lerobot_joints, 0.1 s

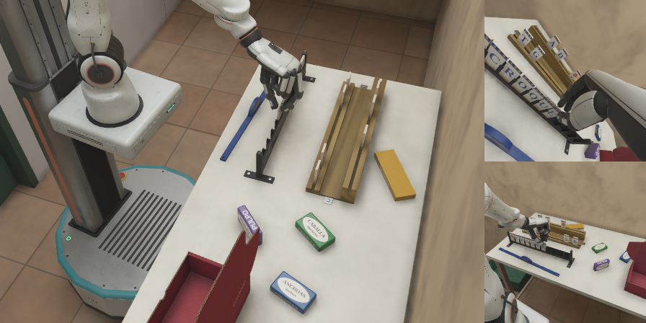R joints -35 -2 133 -79 39 64, 522 176 115, 14 -30 -94, 98 18 9, 8, tips 21 50 176, 33 80 178, 9 79 178, -14 59 80, -31 59 73. Torso joints 503. Base. Camera 934 -836 1118, -31 58 -75, 89 45 -2
{"j1.pos": -35.0, "j2.pos": -1.6, "j3.pos": 132.7, "j4.pos": -78.5, "j5.pos": 38.7, "j6.pos": 63.9, "grip.pos": 6, "thumb_x.pos": 21.1, "thumb_y.pos": 50.3, "thumb_z.pos": 176.3, "index_x.pos": 33.2, "index_y.pos": 80.1, "index_z.pos": 178.0, "middle_x.pos": 9.1, "middle_y.pos": 79.4, "middle_z.pos": 177.6, "ring_x.pos": -14.1, "ring_y.pos": 59.3, "ring_z.pos": 80.0, "little_x.pos": -30.9, "little_y.pos": 59.0, "little_z.pos": 72.7, "t1.pos": 502.7, "forward.pos": 0.0, "left.pos": 0.0, "turn_left.pos": 0.0}

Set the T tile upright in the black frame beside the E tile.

{"j1.pos": -35.7, "j2.pos": -5.2, "j3.pos": 128.9, "j4.pos": -70.1, "j5.pos": 43.2, "j6.pos": 51.4, "grip.pos": 20, "thumb_x.pos": 21.1, "thumb_y.pos": 41.5, "thumb_z.pos": 176.3, "index_x.pos": 33.2, "index_y.pos": 90.4, "index_z.pos": 178.0, "middle_x.pos": 9.1, "middle_y.pos": 90.6, "middle_z.pos": 177.6, "ring_x.pos": -14.1, "ring_y.pos": 56.7, "ring_z.pos": 86.1, "little_x.pos": -30.0, "little_y.pos": 55.9, "little_z.pos": 78.4, "t1.pos": 502.8, "forward.pos": 0.0, "left.pos": 0.0, "turn_left.pos": 0.0}
